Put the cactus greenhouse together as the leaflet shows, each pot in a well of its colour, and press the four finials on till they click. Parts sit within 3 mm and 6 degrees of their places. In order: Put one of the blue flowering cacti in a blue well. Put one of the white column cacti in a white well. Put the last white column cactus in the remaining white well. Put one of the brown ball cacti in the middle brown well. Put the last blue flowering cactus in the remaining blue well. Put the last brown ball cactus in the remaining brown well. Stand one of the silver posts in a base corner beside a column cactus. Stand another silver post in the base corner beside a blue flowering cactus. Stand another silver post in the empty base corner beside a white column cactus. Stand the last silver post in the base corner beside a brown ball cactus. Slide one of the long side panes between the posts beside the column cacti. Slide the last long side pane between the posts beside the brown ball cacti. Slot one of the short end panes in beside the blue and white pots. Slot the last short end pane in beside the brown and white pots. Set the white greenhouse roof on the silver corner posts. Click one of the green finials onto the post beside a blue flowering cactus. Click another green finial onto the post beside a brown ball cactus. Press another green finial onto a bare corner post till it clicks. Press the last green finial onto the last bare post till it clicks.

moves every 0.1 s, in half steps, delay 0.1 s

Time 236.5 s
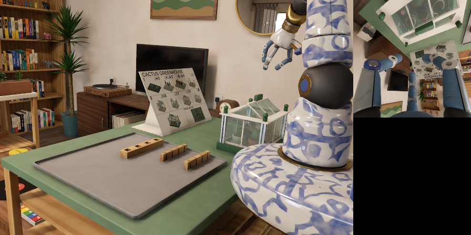C514 R591517548479587544403476502050t500467647i528517647m472516647e582439445

hold
hold
hold
hold
hold
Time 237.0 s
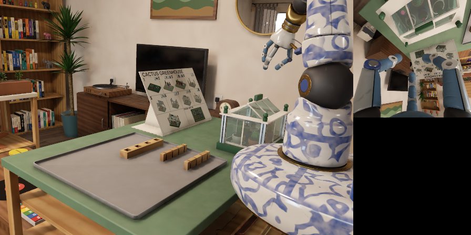C514 R591517548479587544403476502050t500467647i528517647m472516647e582439445

done
